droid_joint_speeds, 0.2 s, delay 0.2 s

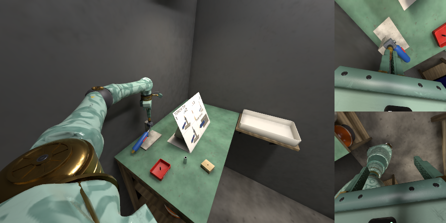R joints 144 63 -121 131 150 -106 96, 315 -266 1237, 0 0 -100, 0 -100 0, 110. L joints 91 71 -97 54 126 -98 -25, 441 633 1076, 2 -2 -100, -62 -79 0, 6. Torso joints 444. Base. Head 48 31. Camera 96 67 1505, 57 63 -52, 74 -67 0

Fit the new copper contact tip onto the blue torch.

[0.00, 0.00, 0.00, 0.00, 0.00, 0.00, 0.00, 0.00, -0.01, -0.03, 0.00, -0.06, 0.04, -0.03, -0.01, 0.85, 0.000, 0.000, 0.000, 0.00, 0.00, 0.00]
